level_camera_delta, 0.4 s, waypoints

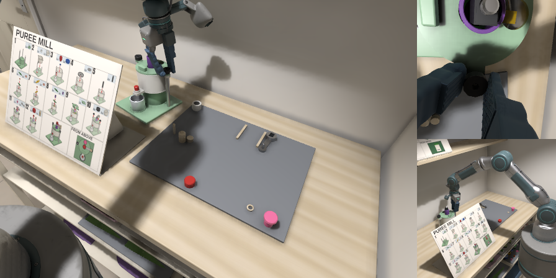R -103 388 754, 13 99 11, 77 -17 62, 24. Base. Camera 546, 4 68 73, 100 -6 0

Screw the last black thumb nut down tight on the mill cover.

R502501493501570499490 B500500500
